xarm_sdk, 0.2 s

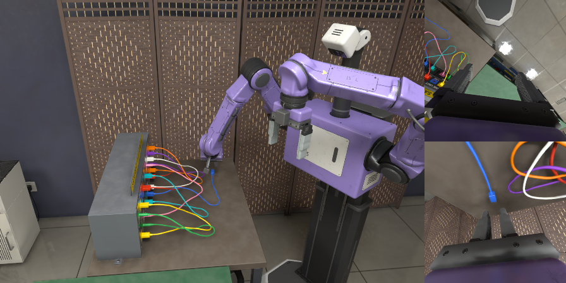R 299 -429 66, -40 -47 -79, 77 -63 -1, 23. L 418 76 409, 0 0 -100, 0 100 0, 94. Camera 1051 575 821, -53 -71 -46, -81 59 1
right.set_servo_cartesian([298.7, -428.8, 66.2, -179.5, 38.1, 50.9])
right.set_gripper_position(212)
left.set_servo_cartesian([417.6, 75.6, 409.0, -179.9, 0.0, -180.0])
left.set_gripper_position(850)

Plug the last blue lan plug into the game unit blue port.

right.set_servo_cartesian([298.6, -428.1, 59.4, -179.6, 37.8, 50.9])
left.set_servo_cartesian([417.2, 75.4, 409.1, -179.9, 0.0, -180.0])
